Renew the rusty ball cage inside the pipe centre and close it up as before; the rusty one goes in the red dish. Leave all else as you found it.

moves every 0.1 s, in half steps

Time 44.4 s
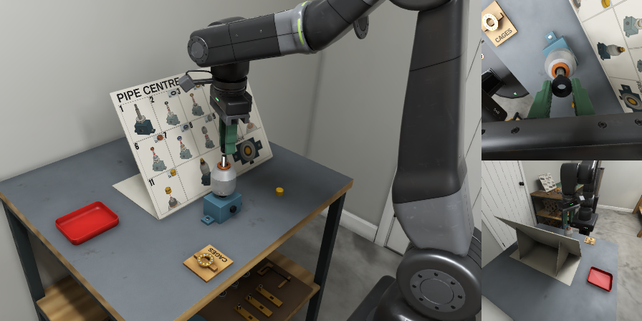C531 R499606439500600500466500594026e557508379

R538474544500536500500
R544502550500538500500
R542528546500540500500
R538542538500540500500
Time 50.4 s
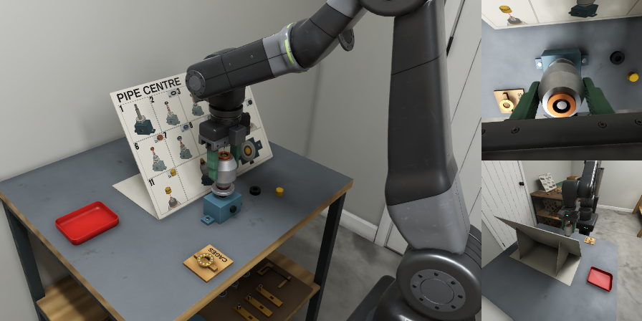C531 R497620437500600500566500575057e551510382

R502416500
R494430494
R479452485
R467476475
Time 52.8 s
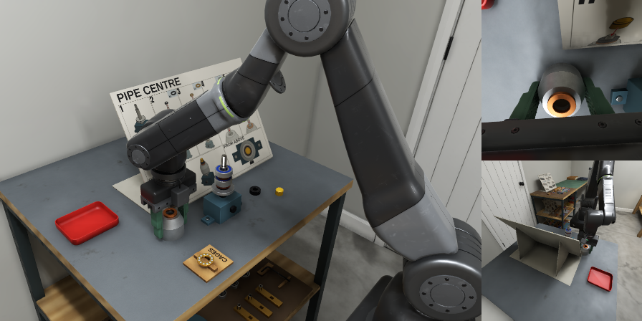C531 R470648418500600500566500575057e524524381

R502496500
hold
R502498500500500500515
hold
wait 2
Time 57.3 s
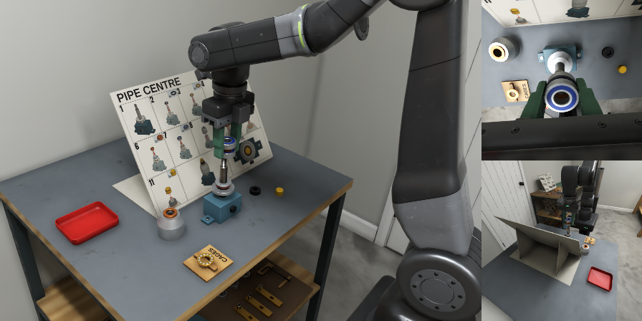C531 R499609438499600500566500575038e556508379

R552486510
R561504511
R557522511
R550536510
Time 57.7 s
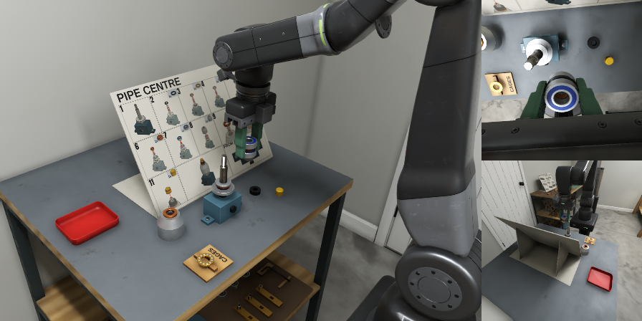C531 R511612440499600500566501575038e562507378

R542548508
R534554506
R528556507
R526558505
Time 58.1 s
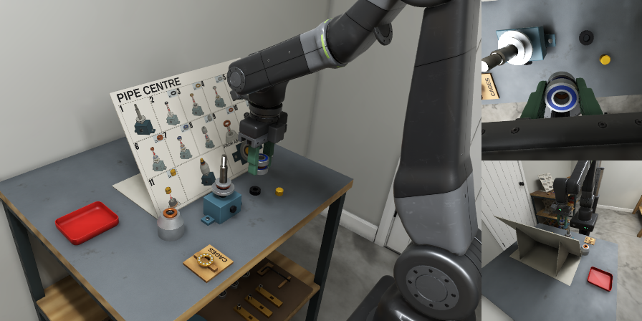C531 R518624442499600500566500575038e561508382

R524558505
R524558505
R528556505
R532554507
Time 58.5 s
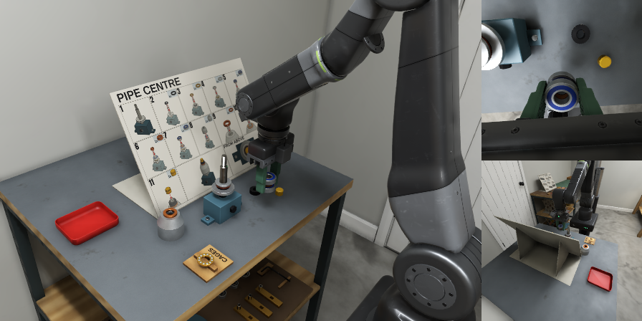C531 R523637444500600500566500575038e556510388

R528556507
R520558503
R510550500
R504536498
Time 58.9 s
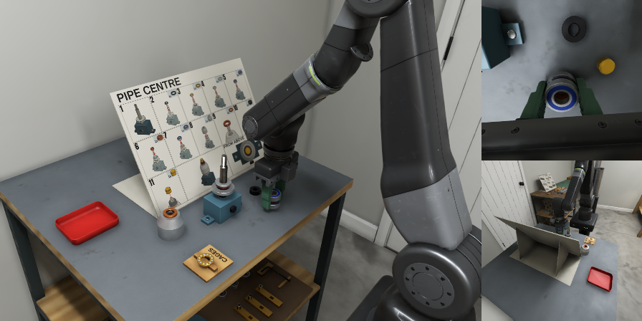C531 R527648444500600500566500575038e551514395

R502520500
hold
R502500498
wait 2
R500500498500500500515
hold
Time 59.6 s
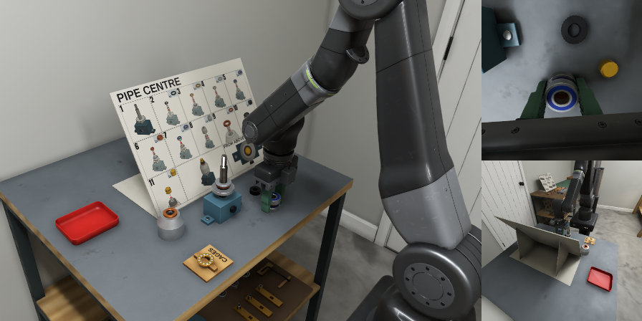C531 R527650445500600500566500575038e550515397

hold
hold
R502500498
hold
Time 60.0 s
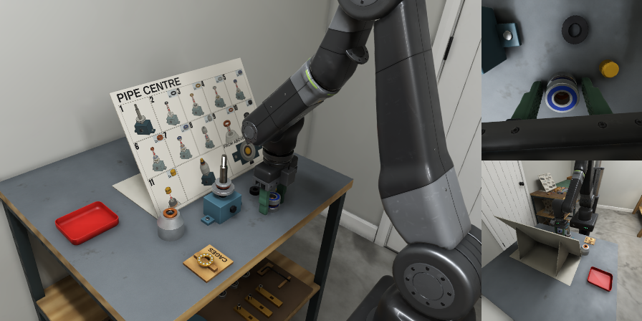C531 R527650444500600500566500575053e550515397

R502486500
R500460500
R498432498
R498410496
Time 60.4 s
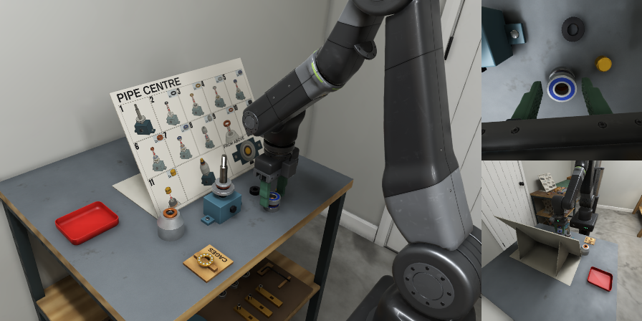C531 R527643445500600500566500575053e554512392

R488402495
R470404491
R455410484
R447416476
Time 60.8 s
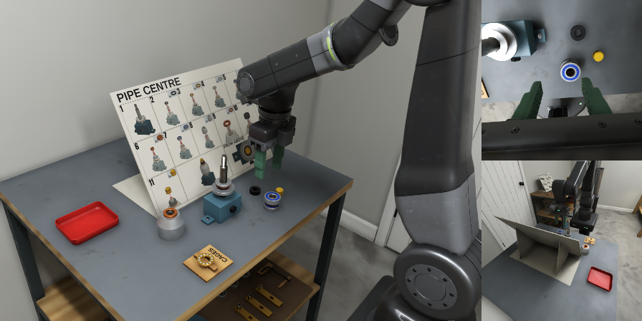C531 R521622443500600500566500575053e562507381

R437424475
R425434479
R421458484
R423490487
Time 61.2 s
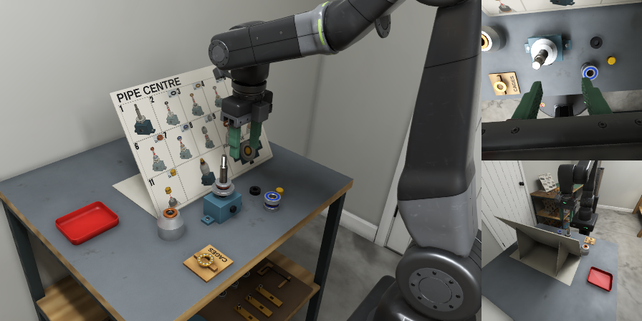C531 R506609438500600500566500575053e561507377

R440520493
R468544497
R492560500
R500572500
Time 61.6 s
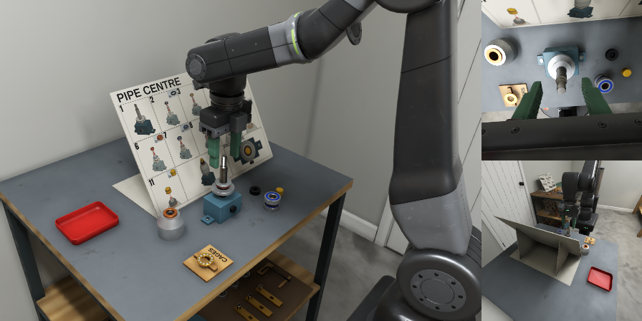C531 R497617437500600500566500575053e553510381

R502568498
R502554498
R502532498
hold
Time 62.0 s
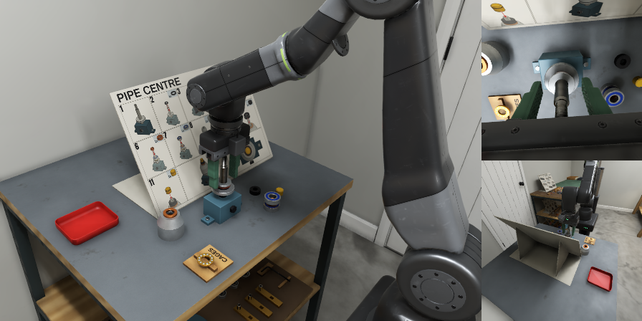C531 R497629437500600500566500575053e547512385

hold
hold
R502498500500500500460
R502500500500500500460
R502500500500500500460
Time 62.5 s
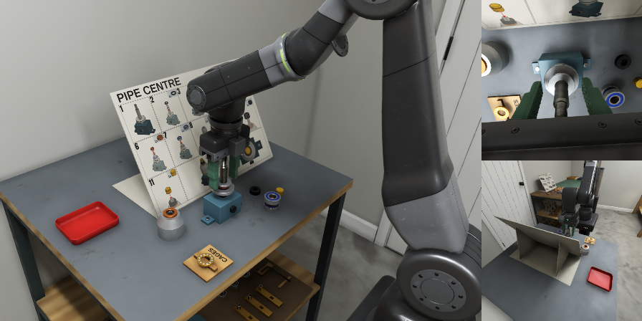C531 R497629437500600500566500575053e547512385

R502498498
hold
hold
hold
hold
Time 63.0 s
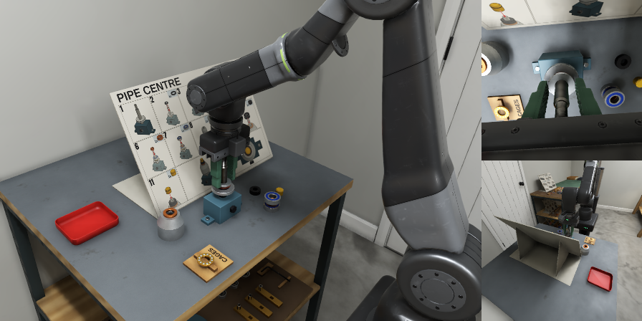C531 R497629437500600500566500575035e547512385

R502500500500500500464
hold
R502492500
R502476498
R502454498
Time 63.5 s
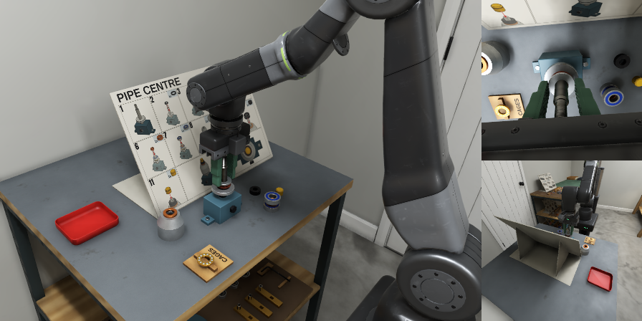C531 R497627437500600500566500575035e548512384

R502432498
R502424498
R504428498
R520448491
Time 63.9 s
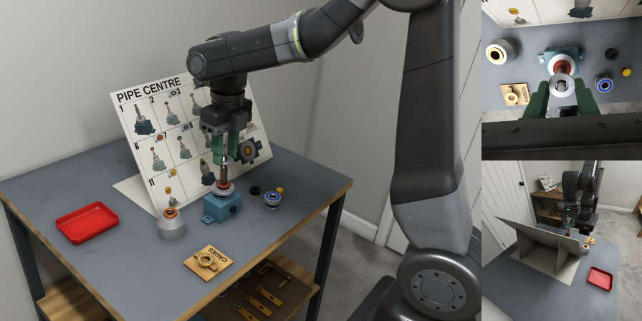C531 R497612437500600500566500575035e555509380

R547472482
R567506473
R573540471
R561570473
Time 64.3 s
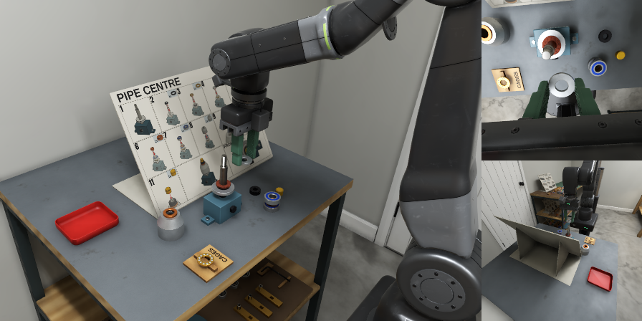C531 R510613432500600500566500575035e564506375

R543590480
R529600487
R526604489
R522598489
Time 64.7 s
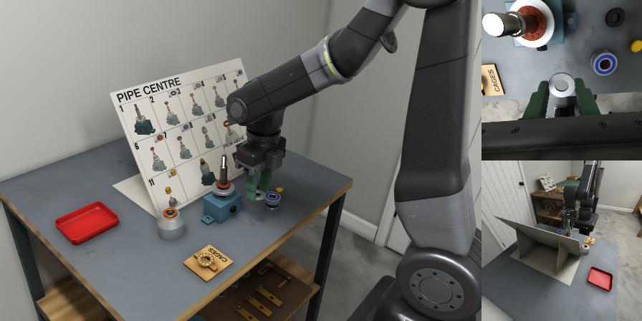C531 R517634429500600500566500575035e557508380

R516588491
R508568496
R504546498
R502524498
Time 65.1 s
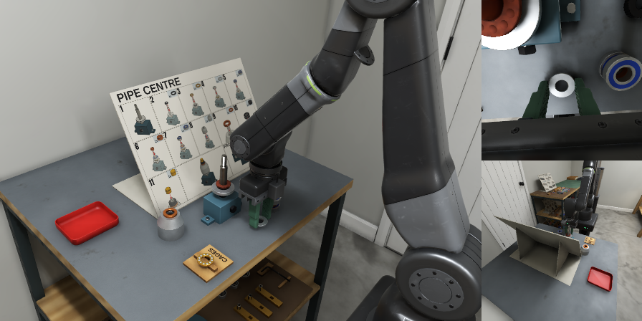C531 R519649428500600500566500575035e548513387

hold
R500500500
hold
hold
R500500500500500500515
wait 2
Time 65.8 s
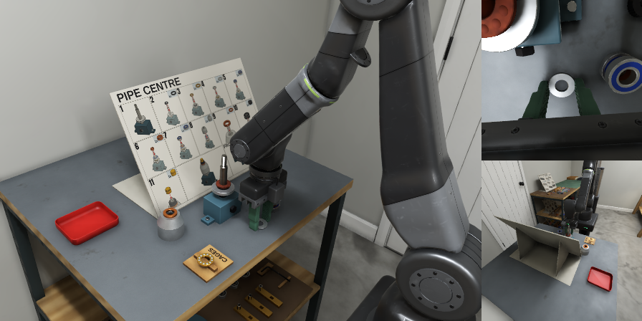C531 R519650428500600500566500575035e547513388

hold
hold
hold
R502482500
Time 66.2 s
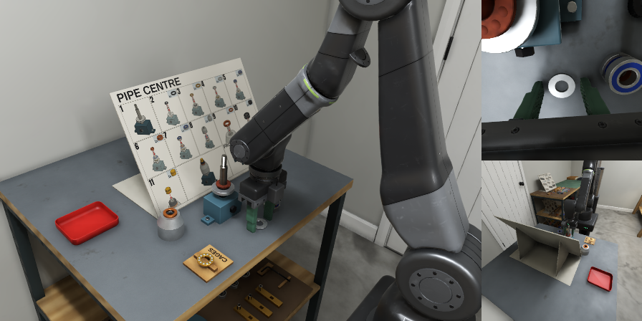C531 R519651428500600500566500575050e547513388

R500456500
R498426500
R494404500
R484392507
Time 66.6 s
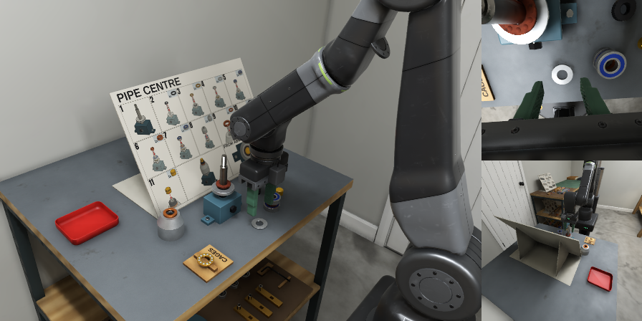C531 R518636428500600500566500575050e557508380

R471392513
R457400518
R447406522
R437430527
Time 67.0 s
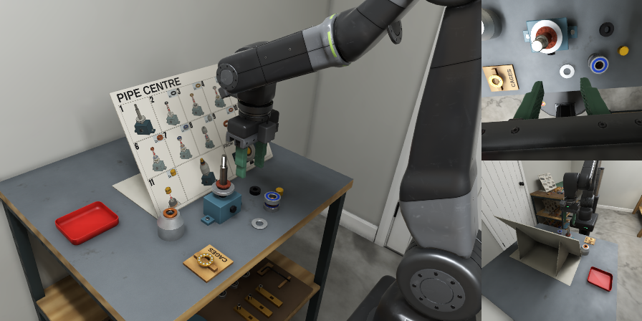C531 R510614432500600500566500575050e563506375

R427464531
R437504527
R465536514
R488562505
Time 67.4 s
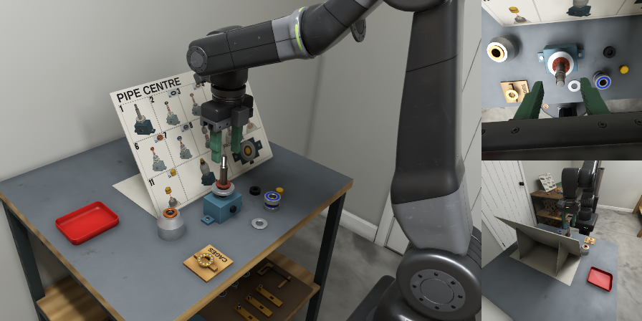C531 R498613437500600500566500575050e554509380

R500580500
R502578500
R502558498
R502534498
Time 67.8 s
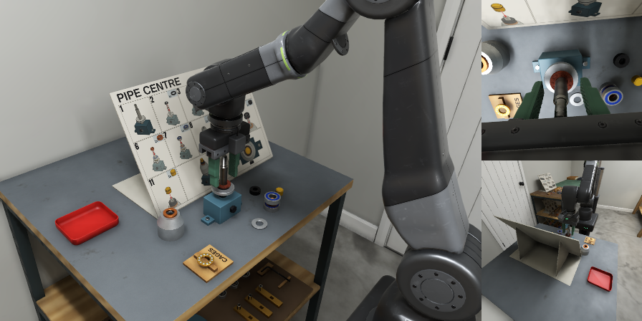C531 R497629437500600500566500575050e547512385

R502514498
hold
hold
hold
R502498500502500500460
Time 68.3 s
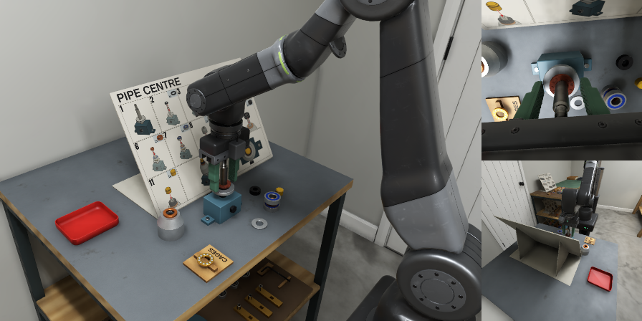C531 R497631437500600500566500575050e546513385

R502498500502500500460
R502498498500500500460
hold
R500498500500500500467
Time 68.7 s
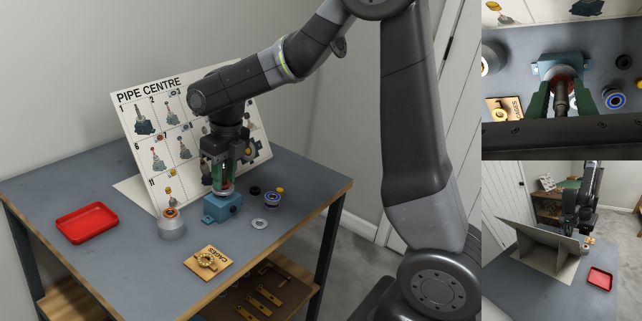C531 R497630437500600500566500575032e546513385

hold
R502490498
R502476498
R502454500
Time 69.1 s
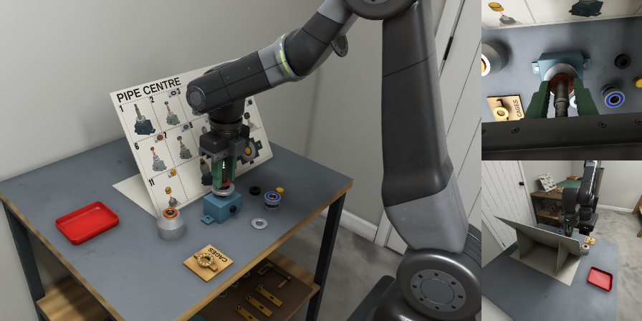C531 R497628437500600500566500575032e548512384

R502432500
R502420498
R500418498
R484432495
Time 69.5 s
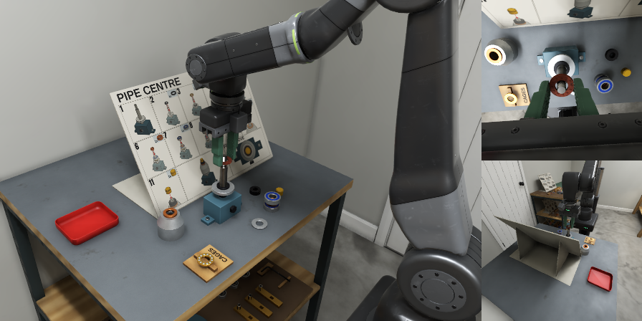C531 R497613437500600500566500575032e555509380

R455454490
R427478481
R407500474
R398514469
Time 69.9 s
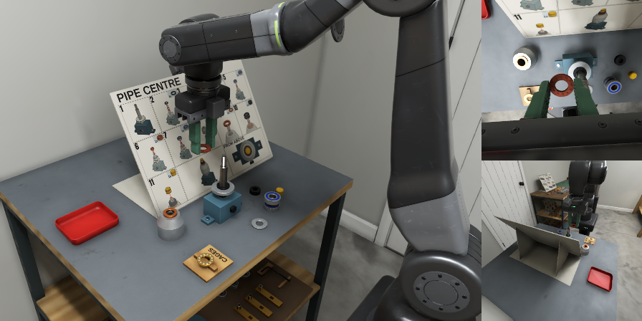C531 R483607434501600500566499575032e548511380

R400524465
R402528462
R404534462
R406540464
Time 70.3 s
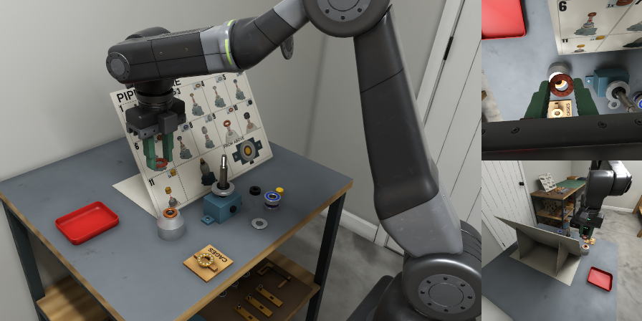C531 R461613426501600500566499575032e533518380

R406546468
R409552476
R409558482
R411560490
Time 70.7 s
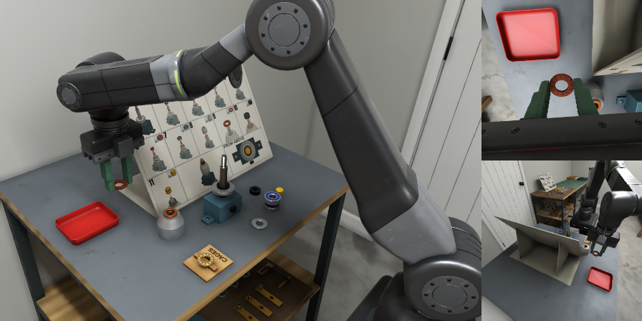C531 R441624420501600500566499575032e516530380

R414562496
R428558501
R446550504
R468530505
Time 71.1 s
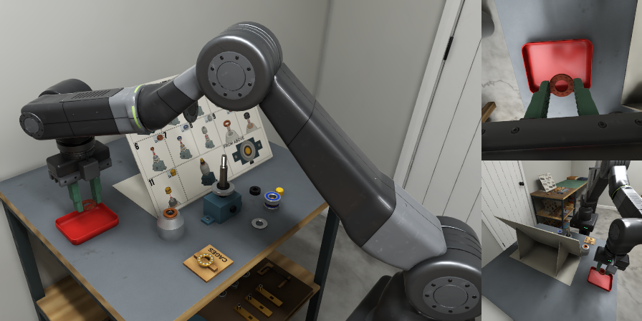C531 R425637420501600500566499575032e502544382

R488512503
hold
hold
R502498502
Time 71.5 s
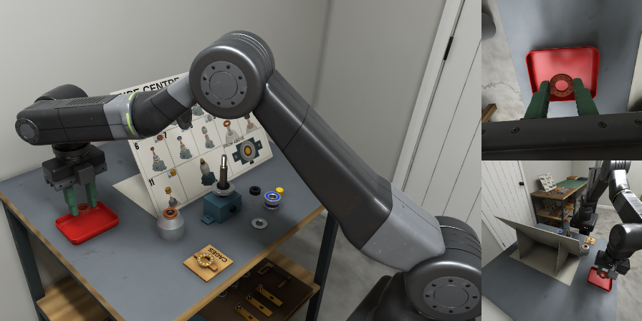C531 R423639420500600500566500575032e501546382

R504508502
R506524502
R506536502
R506538502
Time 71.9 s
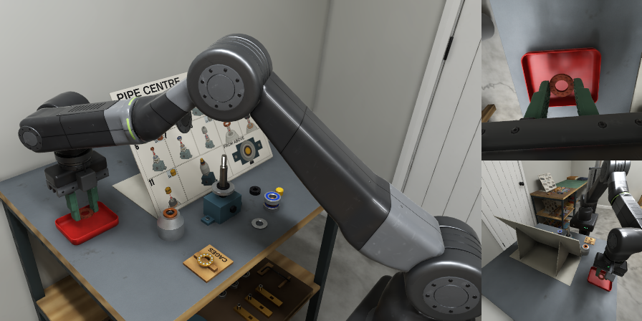C531 R423644420501600500566499575032e500548383

R504532502500500502500
R504522500
R502512500
R502504500
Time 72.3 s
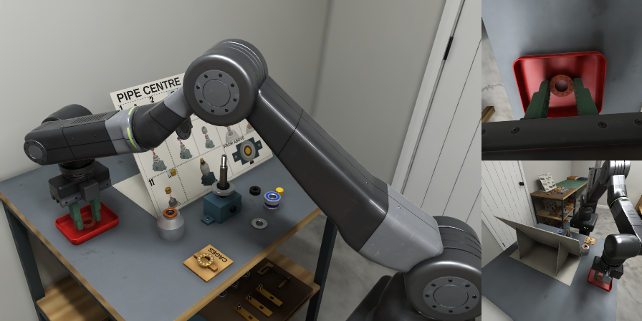C531 R424649421500600500566500575032e499550383

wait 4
R502498500500500500510
hold
hold
hold
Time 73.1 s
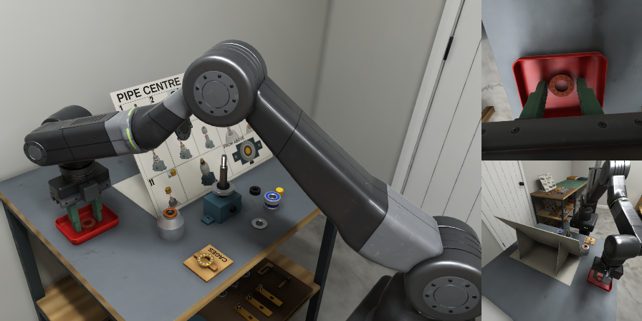C531 R424649421500600500566500575042e499550383

hold
hold
R504484500
R504460500
R520440493500500500507
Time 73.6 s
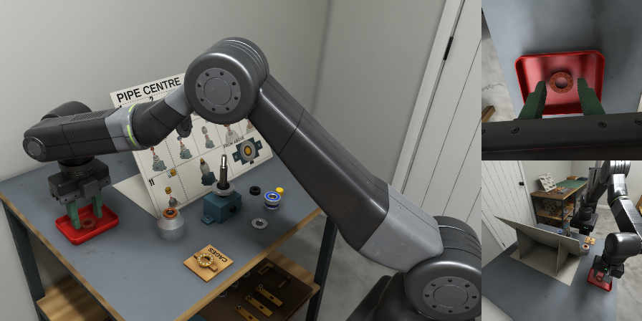C531 R424646421500600500566500575042e500548383

R543438482
R571448469
R588464462
R598478457
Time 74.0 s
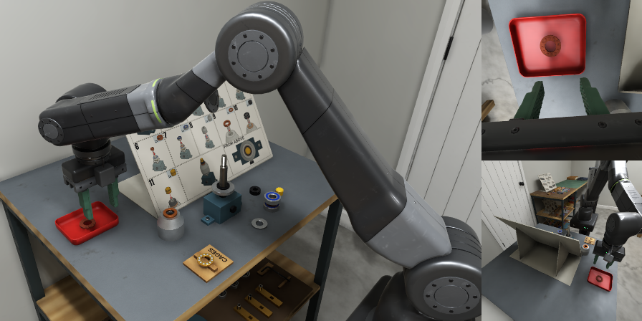C531 R437635415500600501566500575049e511534379

R600488453
R600492451
R600496453
R602504459
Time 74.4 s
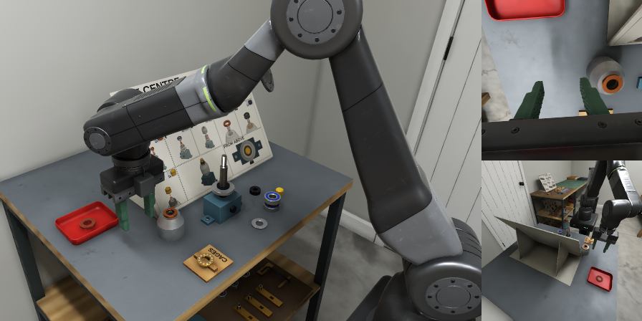C531 R458634405500600501566500575049e526521373

R605512465
R605516467
R603518467
R591520472
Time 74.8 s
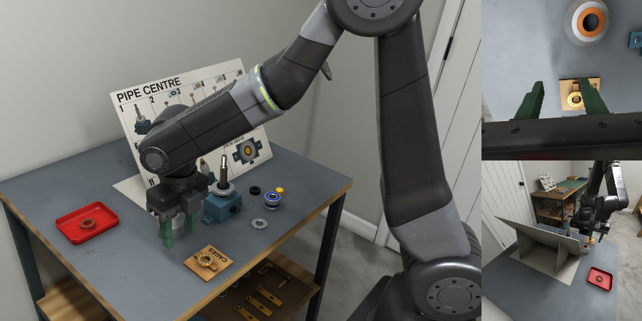C531 R480637398500600500566500575049e539513369

R571518479
R545512486
hold
R506500500
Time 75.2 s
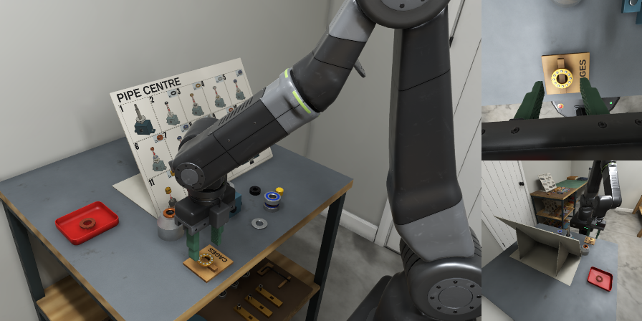C531 R490640394500600500566500575049e544511368

hold
hold
R502516500
R502532500
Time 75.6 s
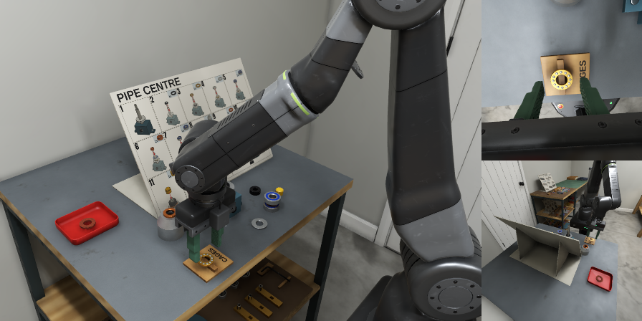C531 R491642394500600500566500575049e543511368

R502534500
R502524500
R504512500
hold
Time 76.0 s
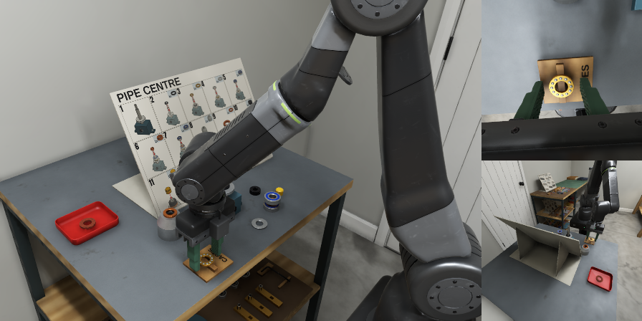C531 R491647394500600500566500575049e539513369

R502498500
R500498500500500500460
R500498500500500500460
R502500500500500500460
hold
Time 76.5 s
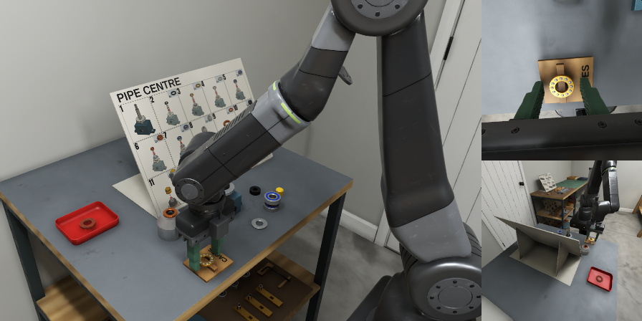C531 R491647394500600500566500575043e539513369

R502498500500500502460
R502498500500500502490
R502496500500500500490
R502478500500500500490
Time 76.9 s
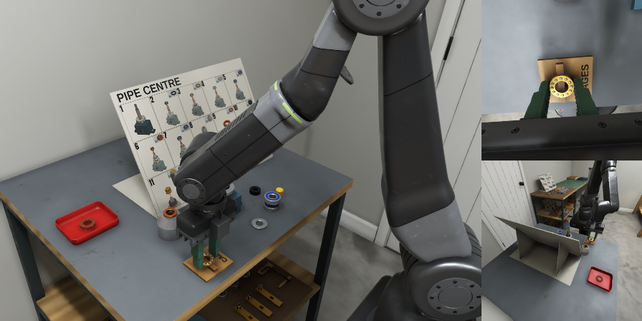C531 R491647394500600500566500575032e539513369

R502456502
R505434514
R505420528
R508420550
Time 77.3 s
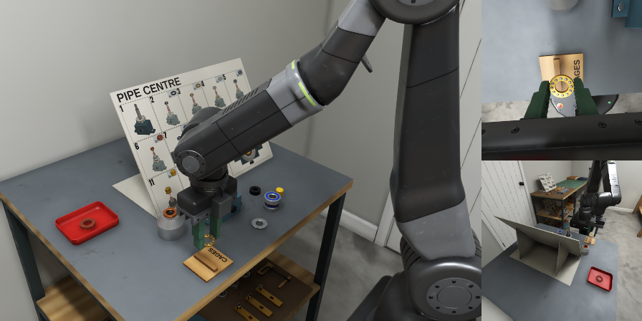C531 R491634397499600500566500575032e549509368

R511428568
R515430571
R517426567
R517430569
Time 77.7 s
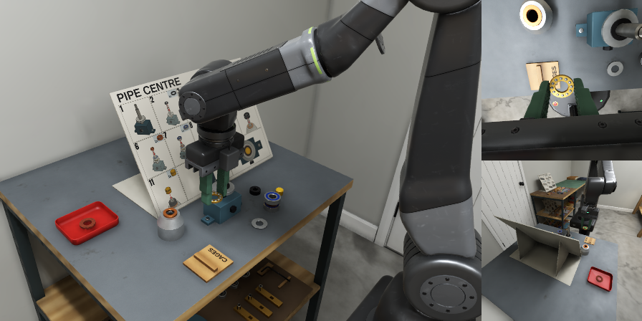C531 R494618412499600500566501575032e558507370

R516442577
R514460587
R512476592
R512492578
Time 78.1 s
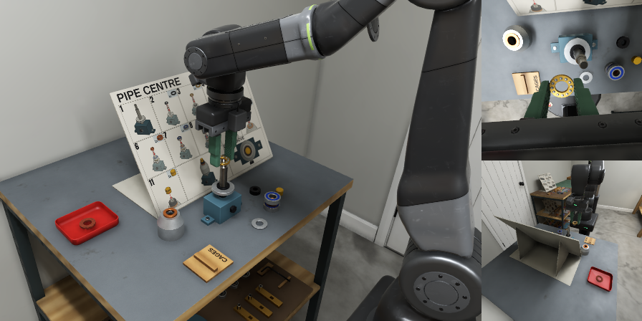C531 R496609430499600500566501575032e558507376

R508502554
R505502526
R502500508
hold
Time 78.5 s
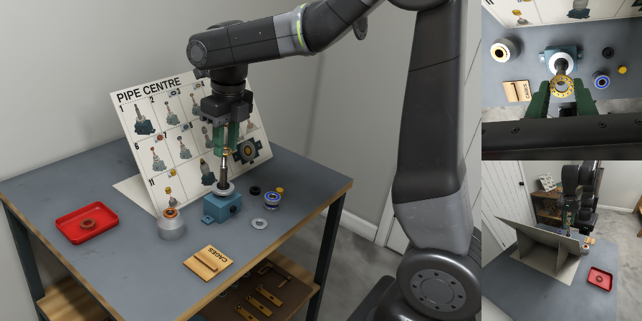C531 R497609438500600500566500575032e556508379

hold
R500514498
R500530498
R500540498
